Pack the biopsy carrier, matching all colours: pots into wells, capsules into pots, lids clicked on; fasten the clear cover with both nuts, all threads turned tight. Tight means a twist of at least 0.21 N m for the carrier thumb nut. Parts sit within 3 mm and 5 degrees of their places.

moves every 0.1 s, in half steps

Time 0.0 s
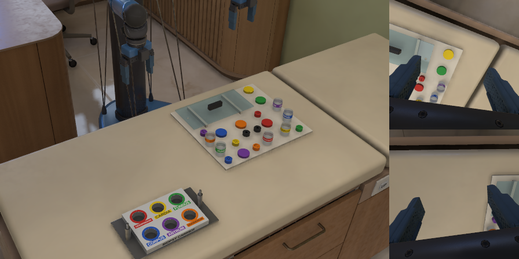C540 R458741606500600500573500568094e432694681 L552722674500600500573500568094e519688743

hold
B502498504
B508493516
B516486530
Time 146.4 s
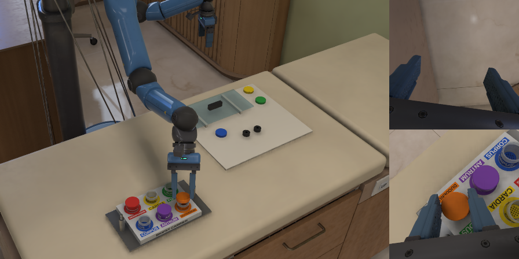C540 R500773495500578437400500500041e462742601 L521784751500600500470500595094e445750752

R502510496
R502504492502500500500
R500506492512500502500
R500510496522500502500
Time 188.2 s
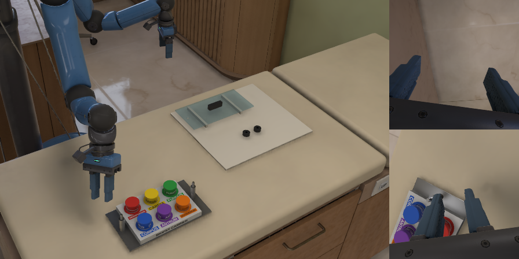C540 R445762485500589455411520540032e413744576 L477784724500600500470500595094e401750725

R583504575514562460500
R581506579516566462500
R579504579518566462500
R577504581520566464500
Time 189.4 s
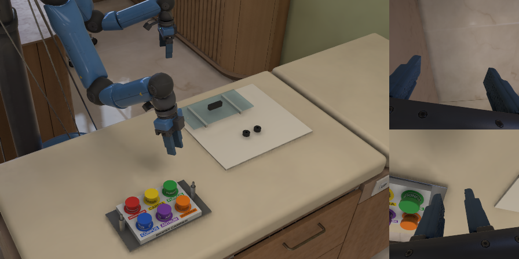C540 R495765543521597488555499583032e428747593 L477784724500600500470500595094e401750725

R559504595534568484500
R557502595534568486500
R555502597536568488500
R551502599536568490500
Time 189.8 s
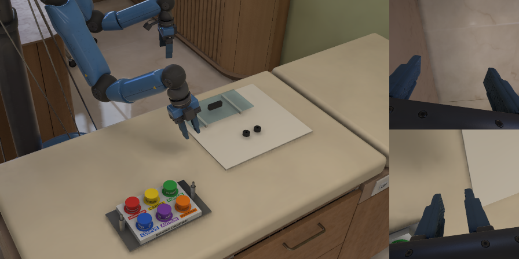C540 R507766564528596501588475541032e430748599 L477784724500600500470500595094e401750725

R549502600536568492500
R547502602538568494500
R545502604540568498500
R543502606542566500500
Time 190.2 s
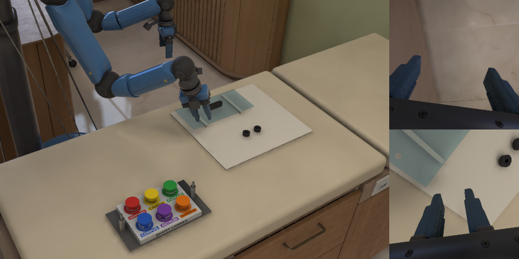C540 R518767588534593512593468483032e432749606 L477784724500600500470500595094e401750725

R541502604542566502500
R537502604542566504500
R535500604542564506500
R529502596538556508500
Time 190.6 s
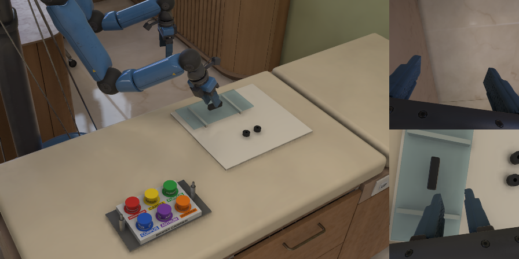C540 R526767611539589523573485434032e433750613 L477784724500600500470500595094e401750725

R523504582532548508500
R517508560524536506500
R510512538516522504500
R504512520508510502500
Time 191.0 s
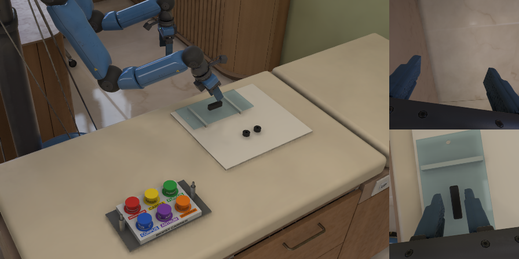C540 R530770623542587527556499417032e433750617 L477784724500600500470500595094e401750725

R500508506
R500504500
hold
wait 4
R498498498
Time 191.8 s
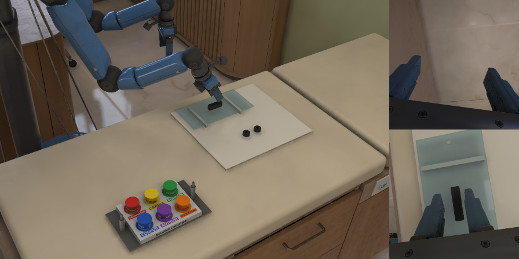C540 R530771623542587528556500417032e432750617 L477784724500600500470500595094e401750725

hold
R498500500
hold
hold
R500514498500502500500
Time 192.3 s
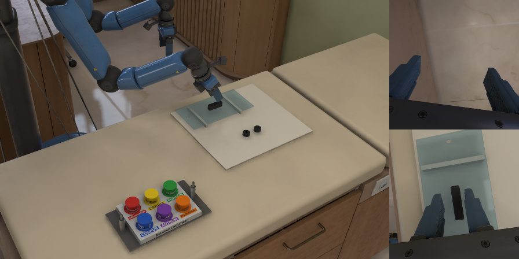C540 R529771623542587528556500417032e432751617 L477784724500600500470500595094e401750725

R500530496
R500536498500502500500
R500534500
R498526500
